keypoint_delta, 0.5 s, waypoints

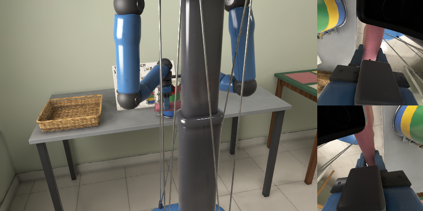R 140 573 1272, 0 100 0, -19 0 98, 28. L 14 573 1245, 0 100 0, 20 0 -98, 42. Base. Camera 715, -2 42 91, 100 4 0

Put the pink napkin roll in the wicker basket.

R499500500500500504502500495 L499500500500500504502500495 B500510500
